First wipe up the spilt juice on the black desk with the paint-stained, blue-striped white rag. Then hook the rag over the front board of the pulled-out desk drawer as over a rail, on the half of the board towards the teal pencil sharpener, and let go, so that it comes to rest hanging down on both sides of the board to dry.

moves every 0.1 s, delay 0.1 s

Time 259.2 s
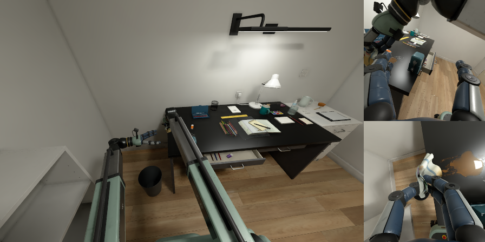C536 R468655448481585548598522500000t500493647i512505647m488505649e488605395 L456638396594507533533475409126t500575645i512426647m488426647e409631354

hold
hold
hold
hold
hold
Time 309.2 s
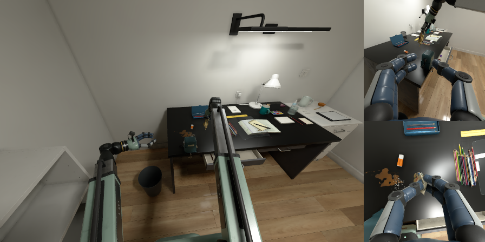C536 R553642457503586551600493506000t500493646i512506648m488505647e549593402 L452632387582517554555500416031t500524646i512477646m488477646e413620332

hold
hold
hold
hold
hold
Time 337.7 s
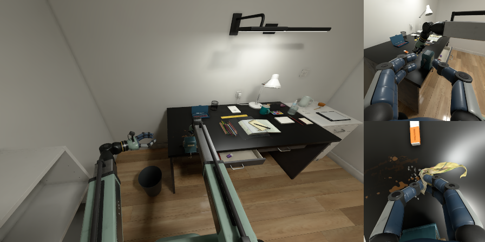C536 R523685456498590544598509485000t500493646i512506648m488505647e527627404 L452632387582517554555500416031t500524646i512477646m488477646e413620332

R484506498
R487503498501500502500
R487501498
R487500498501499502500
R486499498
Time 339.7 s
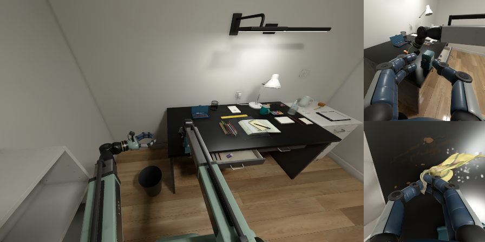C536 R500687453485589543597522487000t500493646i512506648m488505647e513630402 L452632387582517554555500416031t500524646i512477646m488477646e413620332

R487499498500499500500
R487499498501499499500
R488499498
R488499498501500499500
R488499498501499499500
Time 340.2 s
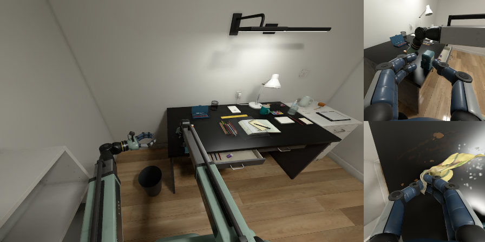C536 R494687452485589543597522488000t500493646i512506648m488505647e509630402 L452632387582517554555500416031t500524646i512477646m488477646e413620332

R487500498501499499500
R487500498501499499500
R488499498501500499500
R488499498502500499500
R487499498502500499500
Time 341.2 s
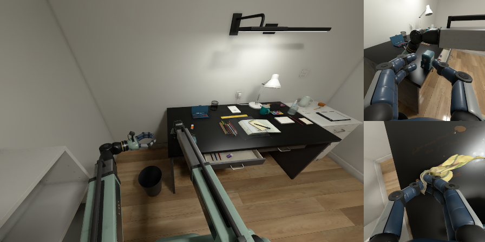C536 R483687451487588546598519491000t500493646i512506648m488505647e498631399 L452632387582517554555500416031t500524646i512477646m488477646e413620332

R485499497
R486499498502499501500
R485499498502499501500
R485499498502498501500
R485499498502498500500
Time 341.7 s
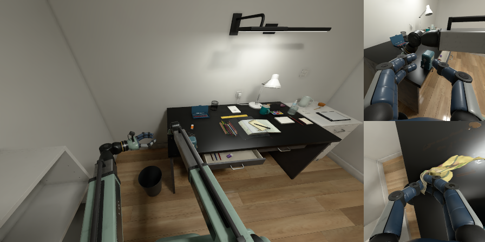C536 R476687450485586548598520493000t500493646i512506648m488505647e494632397 L452632387582517554555500416031t500524646i512477646m488477646e413620332

R486499498502498500500
R485498498502498500500
R485497498502498500500
R485495499502498500500
R486490499502497500500
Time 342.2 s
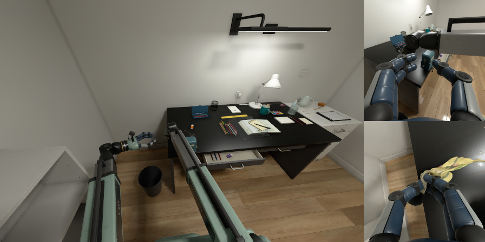C536 R470687449484585550598520497000t500493646i512506648m488505647e489632395 L452632387582517554555500416031t500524646i512477646m488477646e413620332

R486485499502496500500
R486479499502494499500
R487475500502494499500
R491470501502494499500
R494466501502495499500
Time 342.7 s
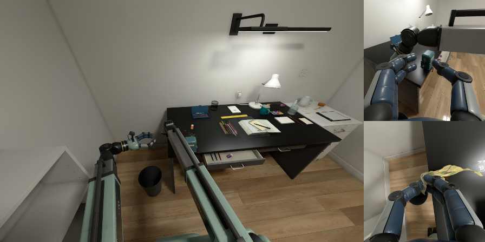C536 R464680449481584552598519504000t500493646i512506648m488505647e485628394 L452632387582517554555500416031t500524646i512477646m488477646e413620332

R499458501502496499500
R503449501501497499500
R506444501501497498500
R507444501500497498500
R506453500
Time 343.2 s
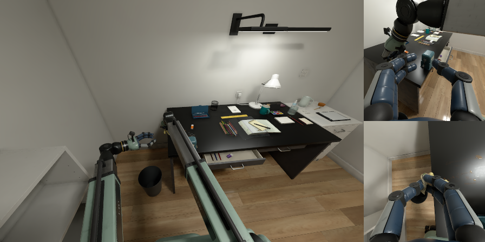C536 R464660450480583552598517510000t500493646i512506648m488505647e485612394 L452632387582517554555500416031t500524646i512477646m488477646e413620332

R505464500500498499500
R503479500
hold
hold
hold
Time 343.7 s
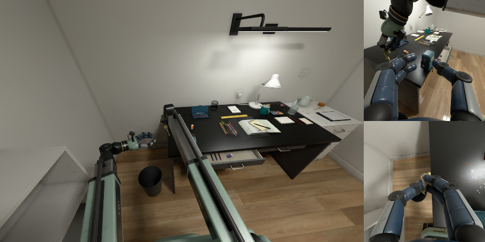C536 R465648450480583552598516513000t500493646i512506648m488505647e487600395 L452632388582517554555500416031t500524646i512477646m488477646e413620332

hold
hold
hold
hold
hold
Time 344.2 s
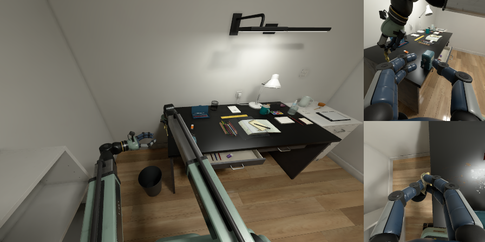C536 R465648450480583552598516512000t500493646i512506648m488505647e487600395 L452632387582517554555500416031t500524646i512477646m488477646e413620332

hold
hold
hold
hold
hold
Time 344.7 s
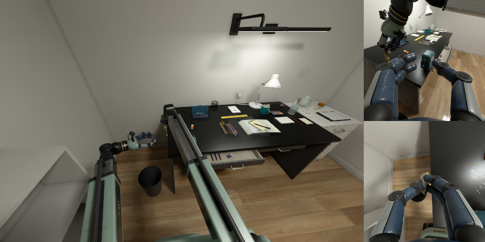C536 R465648450480583552598516512000t500493646i512506648m488505647e487600395 L452632387582517554555500416031t500524646i512477646m488477646e413620332

hold
hold
hold
hold
hold
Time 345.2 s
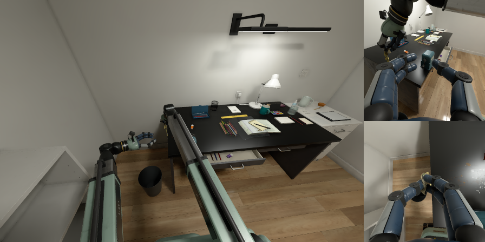C536 R465648450480583552598516512000t500493646i512506648m488505647e487600395 L452632387582517554555500416031t500524646i512477646m488477646e413620332

hold
hold
hold
hold
hold
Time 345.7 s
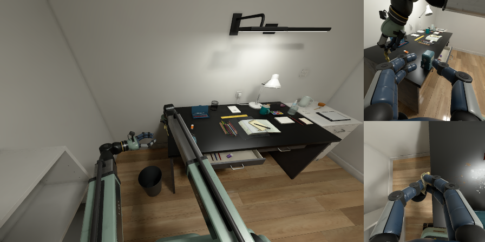C536 R465648450480583552598516512000t500493646i512506648m488505647e487600395 L452632387582517554555500416031t500524646i512477646m488477646e413620332

hold
hold
hold
hold
hold
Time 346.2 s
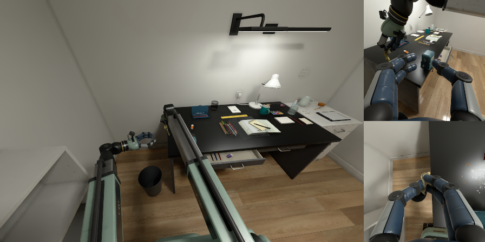C536 R465648450480583552598516512000t500493646i512506648m488505647e487600395 L452632387582517554555500416031t500524646i512477646m488477646e413620332

hold
hold
hold
hold
hold
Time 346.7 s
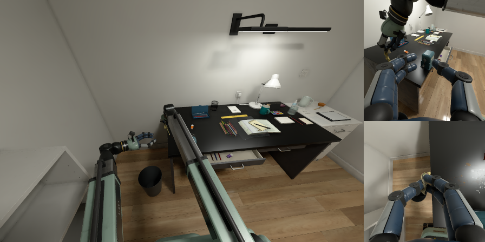C536 R465648450480583552598516512000t500493646i512506648m488505647e487600395 L452632387582517554555500416031t500524646i512477646m488477646e413620332

hold
hold
hold
hold
hold
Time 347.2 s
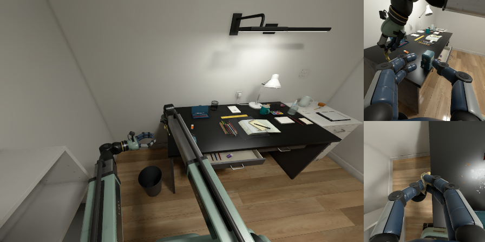C536 R465648450480583552598516512000t500493646i512506648m488505647e487600395 L452632387582517554555500416031t500524646i512477646m488477646e413620332

hold
hold
hold
hold
hold
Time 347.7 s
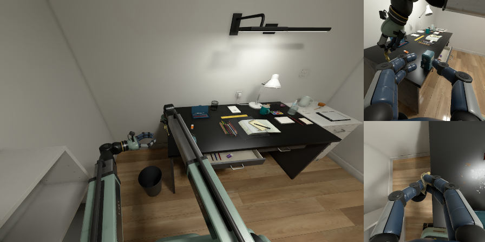C536 R465648450480583552598516512000t500493646i512506648m488505647e487600395 L452632387582517554555500416031t500524646i512477646m488477646e413620332

hold
hold
hold
hold
hold
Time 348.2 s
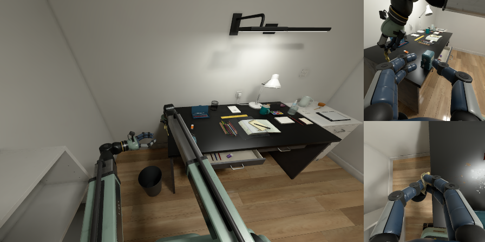C536 R465648450480583552598516512000t500493646i512506648m488505647e487600395 L452632387582517554555500416031t500524646i512477646m488477646e413620332

hold
hold
hold
R502504506504500501500
R505510513509499501500
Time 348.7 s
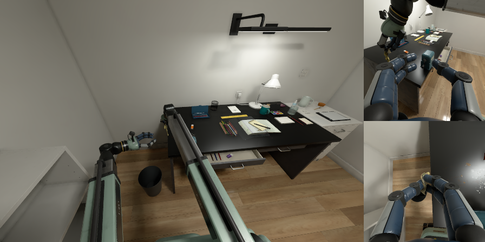C536 R465648450480583552598516512000t500493646i512506648m488505647e487600395 L452632387582517554555500416031t500524646i512477646m488477646e413620332

R508518522514498502500
R512523528517497502500
R518525529516498501500
R524524526513498499500
R531522521509498497500
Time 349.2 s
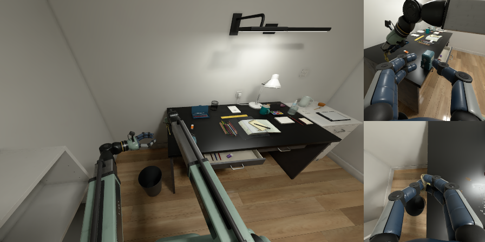C536 R470657460477571567597515518000t500493646i512506648m488505647e491612396 L452632387582517554555500416031t500524646i512477646m488477646e413620332

R536521518507499495500
R537522514504499494500
R535522512503500494500
R532523509502500495500
R531524508502500495500
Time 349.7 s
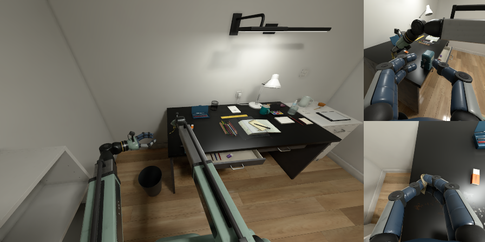C536 R484667468480567572598506521000t500493646i512506648m488505647e502623399 L452632387582517554555500416031t500524646i512477646m488477646e413620332

R530524506501500496500
R529524506501500496500
R527521505501500496500
R524519503501501496500
R523517502
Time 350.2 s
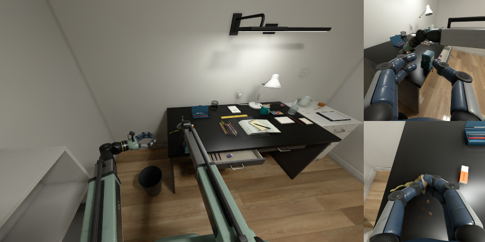C536 R497677470484566573598499521000t500493646i512506648m488505647e510633401 L452632387582517554555500416031t500524646i512477646m488477646e413620332

R522515502501502497500
R521514502
R520511501501501497500
R517508500
R513504500
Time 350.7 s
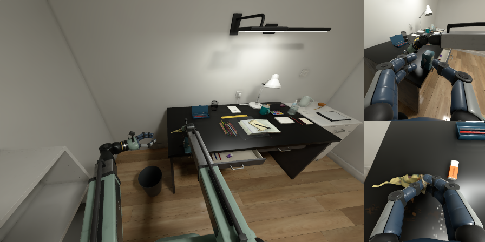C536 R506683471488566574598495519000t500493646i512506648m488505647e516639402 L452632387582517554555500416031t500524646i512477646m488477646e413620332

R510503500499500499500
R510502500498500499500
R510501499
R510500499498501500500
R510500499498501500500
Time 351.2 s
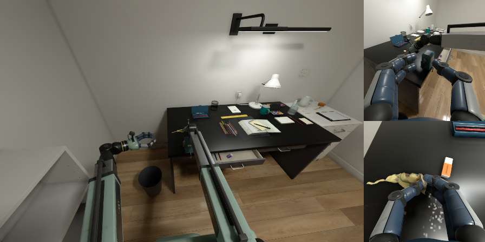C536 R511685471489567573598494519000t500493646i512506648m488505647e520640402 L452632387582517554555500416031t500524646i512477646m488477646e413620332

R510500499
R510500499498500499500
R510500499
R510500498498500499500
R510500498
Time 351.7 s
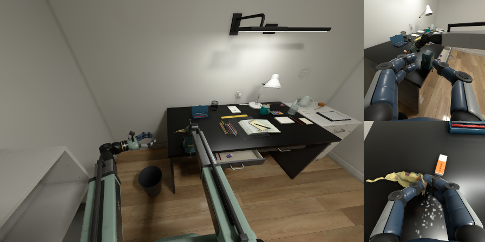C536 R515685471490569571598494519000t500493646i512506648m488505647e523639403 L452632387582517554555500416031t500524646i512477646m488477646e413620332

R510500497498500499500
R510499498498500500500
R511499497498500500500
R511499497498500500500
R511500496498500500500
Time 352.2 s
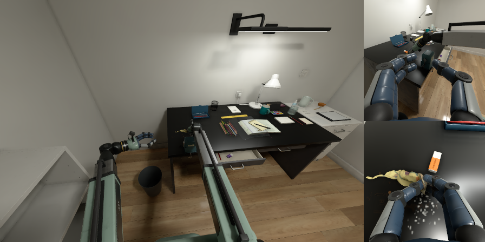C536 R520686470491571569598494519000t500493646i512506648m488505647e527638403 L452632387582517554555500416031t500524646i512477646m488477646e413620332

R510500496497500499500
R511499496
R511499496498500499500
R511499496498500500500
R510499496497500500500
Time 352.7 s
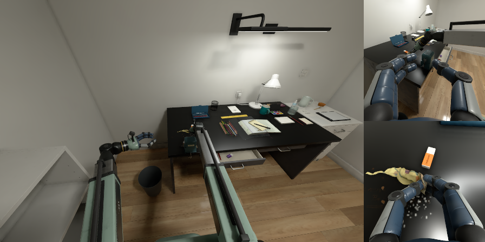C536 R524686468491574567598494519000t500493646i512506648m488505647e530637402 L452632387582517554555500416031t500524646i512477646m488477646e413620332

R510499497
R511499496497500500500
R511499496
R511498496498500500500
R510498496498500499500
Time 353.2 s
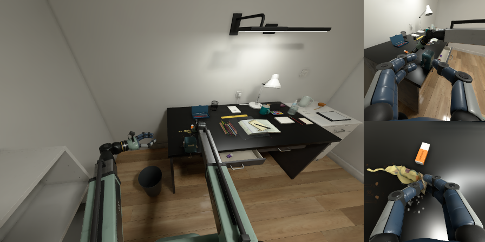C536 R529686467491576564598495519000t500493646i512506648m488505647e534636403 L452632387582517554555500416031t500524646i512477646m488477646e413620332

R511497495497500499500
R512494494497501499500
R514491494496501499500
R515488493496502499500
R516486493496502499500
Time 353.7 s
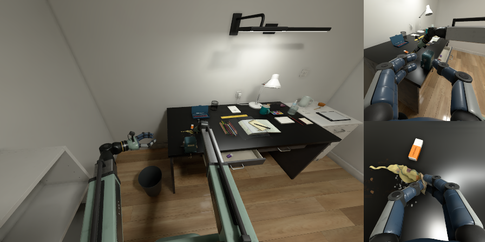C536 R534684464493579561598494519000t500493646i512506648m488505647e538634402 L452632387582517554555500416031t500524646i512477646m488477646e413620332

R516484492496502499500
R515484492496501499500
R513483493496501499500
R512481493496502499500
R512476493495502499500
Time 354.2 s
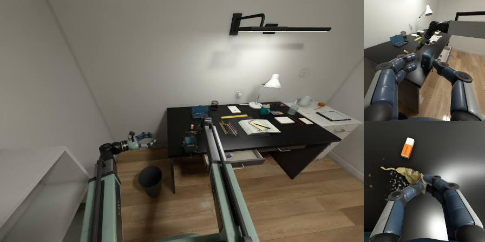C536 R540678461495582556598494517000t500493646i512506648m488505647e542627402 L452632387582517554555500416031t500524646i512477646m488477646e413620332

R513469492495502499500
R512461493495503499500
R511455493495503498500
R510451493495503498500
R509451493495503498500
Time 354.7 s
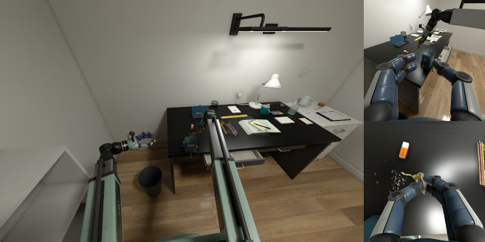C536 R545663458499586550599493514000t500493646i512506648m488505647e545613402 L452632387582517554555500416031t500524646i512477646m488477646e413620332

R508458494496503498500
R506467495497502499500
R504480497498501499500
hold
hold
